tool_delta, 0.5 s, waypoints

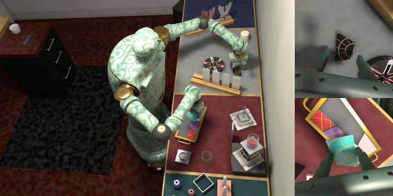R 29 1526 935, 1 100 0, -64 1 77, 58. L 337 1588 1303, -1 100 1, -100 -1 3, 66. Base. Camera 1635, -14 81 57, 99 17 0

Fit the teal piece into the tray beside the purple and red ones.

R596501552499501442494 L500500500 B500500500
